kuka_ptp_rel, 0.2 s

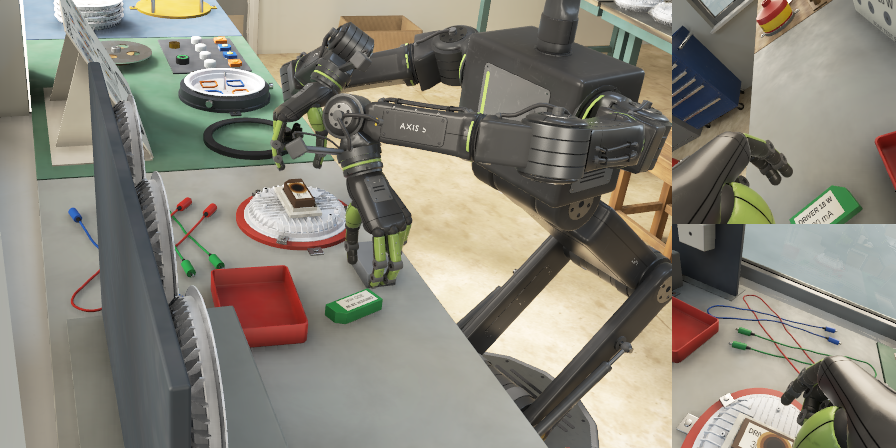R joints 65 41 -46 127 50 -103 85, 462 -128 916, 10 32 -94, 96 -27 1, 32, tips 15 15 124, 15 79 125, 6 44 74, -10 40 66, -22 39 60. L joints 104 19 -102 81 84 -115 146, 524 164 882, 3 -1 -100, -1 -100 1, 51, tips 15 -14 124, 24 -79 125, 6 -80 125, -10 -40 66, -21 -39 60. Torso joints 272. Base. Camera 1220 1029 1556, -52 -71 -48, -83 55 8

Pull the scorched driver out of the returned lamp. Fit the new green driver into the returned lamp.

R: PTP_REL {A1 0.06, A2 -0.01, A3 0.03, A4 0.03, A5 0.06, A6 -0.07, A7 0.03}
R: GRIP(31.8)
L: PTP_REL {A1 1.30, A2 -2.27, A3 -3.72, A4 -6.45, A5 5.00, A6 -0.12, A7 2.14}
